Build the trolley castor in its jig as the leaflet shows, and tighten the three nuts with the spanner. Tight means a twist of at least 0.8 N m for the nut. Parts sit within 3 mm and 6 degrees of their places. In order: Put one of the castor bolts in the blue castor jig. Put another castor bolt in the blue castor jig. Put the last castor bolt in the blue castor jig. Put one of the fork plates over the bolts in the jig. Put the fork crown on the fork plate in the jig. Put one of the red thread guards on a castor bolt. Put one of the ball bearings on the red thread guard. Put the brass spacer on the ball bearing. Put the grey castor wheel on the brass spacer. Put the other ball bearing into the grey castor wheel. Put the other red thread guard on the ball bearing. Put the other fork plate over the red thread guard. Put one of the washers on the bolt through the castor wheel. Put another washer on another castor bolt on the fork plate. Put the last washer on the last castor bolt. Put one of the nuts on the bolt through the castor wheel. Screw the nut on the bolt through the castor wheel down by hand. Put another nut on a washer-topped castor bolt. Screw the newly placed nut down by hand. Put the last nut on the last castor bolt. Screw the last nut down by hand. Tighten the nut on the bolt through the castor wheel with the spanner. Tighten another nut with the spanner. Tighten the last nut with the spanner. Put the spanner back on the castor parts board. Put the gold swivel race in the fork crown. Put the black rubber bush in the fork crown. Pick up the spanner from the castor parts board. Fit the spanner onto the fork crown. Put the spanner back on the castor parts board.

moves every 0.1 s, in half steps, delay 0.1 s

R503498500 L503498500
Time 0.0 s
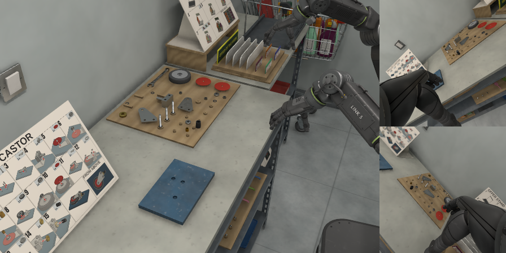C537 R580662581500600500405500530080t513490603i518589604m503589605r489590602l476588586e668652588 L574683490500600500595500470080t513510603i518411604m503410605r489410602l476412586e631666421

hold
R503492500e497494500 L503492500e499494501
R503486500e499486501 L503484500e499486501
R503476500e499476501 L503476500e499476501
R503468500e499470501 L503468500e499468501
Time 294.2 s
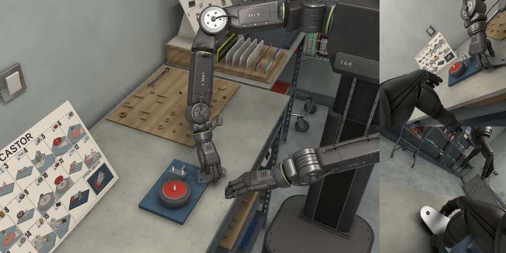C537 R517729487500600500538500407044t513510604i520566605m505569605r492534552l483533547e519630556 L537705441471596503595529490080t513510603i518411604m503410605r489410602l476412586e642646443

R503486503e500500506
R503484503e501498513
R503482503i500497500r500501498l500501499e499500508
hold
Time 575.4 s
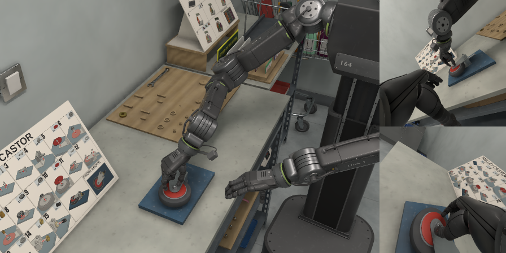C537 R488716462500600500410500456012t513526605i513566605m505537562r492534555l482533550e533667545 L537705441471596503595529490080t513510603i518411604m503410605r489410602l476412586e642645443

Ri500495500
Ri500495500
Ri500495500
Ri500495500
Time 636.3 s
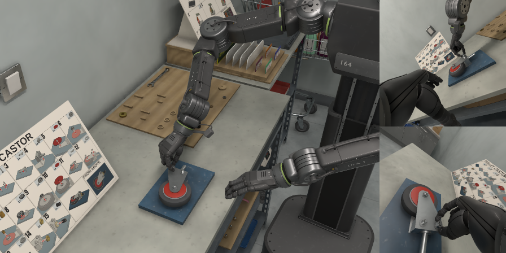C537 R486717482500600500421500439000t504532603i522545604m506538559r492534553l482533547e522644565 L537705441471596503595529490080t513510603i518411604m503410605r489410602l476412586e642645443

Ri498491496
Rt512511496i498490495
Rt510513495i496488494
Rt510514494
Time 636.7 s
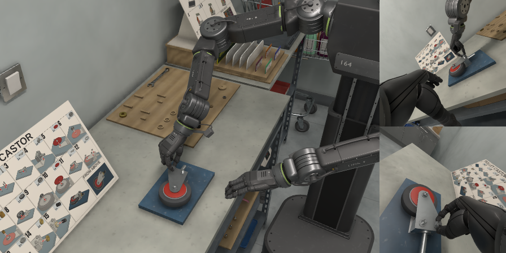C537 R486717482500600500421500439000t509530605i520547605m506538559r492534553l482533547e522644565 L537705441471596503595529490080t513510603i518411604m503410605r489410602l476412586e642645443

Rt508516494
Rt507517493i500485494
hold
hold
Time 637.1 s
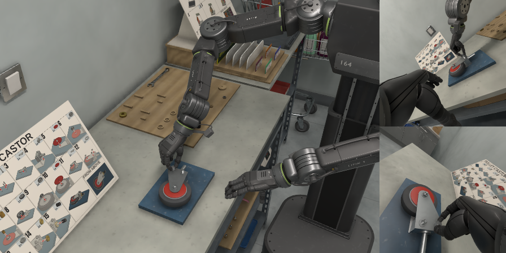C537 R486717482500600500421500439002t514528604i515548605m506538559r492534553l482533547e522644565 L537705441471596503595529490080t513510603i518411604m503410605r489410602l476412586e642645443

Rt500499500i499501500
Rt499496500i499504500
Rt499495499i499504499
Rt496497499i502503499
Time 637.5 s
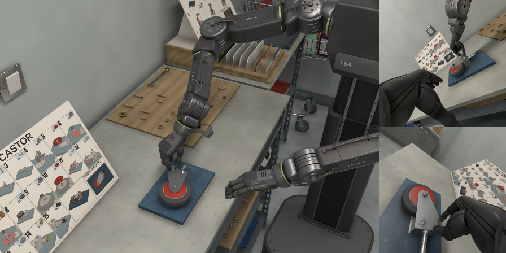C537 R486717482500600500421500439005t516527604i513551606m506538559r492534553l482533547e522644565 L537705441471596503595529490080t513510603i518411604m503410605r489410602l476412586e642645443

Rt492500500i507501500
Rt488503500i510497500
Rt490505500i509495500
Rt497507499i503493499
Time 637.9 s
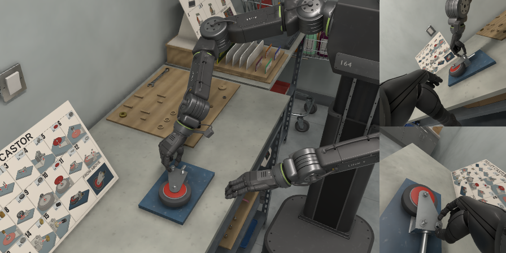C537 R486717482500600500421500439007t507525604i520552605m506538559r492534553l482533547e522644565 L537705441471596503595529490080t513510603i518411604m503410605r489410602l476412586e642645443

Rt506511499i497489498
Rt511514497i493485495
Rt513509498i495489496
hold
